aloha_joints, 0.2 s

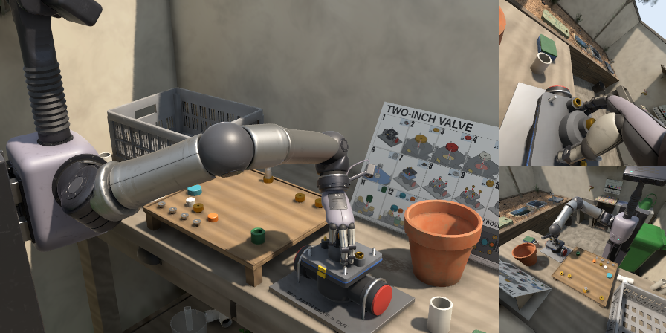R joints 131 45 31 83 99 97 -40, 482 -374 119, 0 1 -100, -49 -87 -1, 69, tips 12 -2 104, 20 79 105, 6 80 105, -8 34 54. Torso joints 776. Base. Camera -179 -1133 768, 47 78 -42, 85 -53 -4
[2.279, 0.779, 0.545, 1.455, 1.724, 1.696, -0.695, 0.86, 0.012, -0.002, 0.104, 0.020, 0.079, 0.105, 0.006, 0.080, 0.105, -0.008, 0.034, 0.054, 0.776, 0.000, 0.000, 0.000]

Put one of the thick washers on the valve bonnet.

[2.286, 0.778, 0.546, 1.456, 1.726, 1.704, -0.697, 0.85, 0.012, -0.001, 0.104, 0.020, 0.079, 0.105, 0.006, 0.080, 0.105, -0.008, 0.034, 0.055, 0.776, 0.000, 0.000, 0.001]
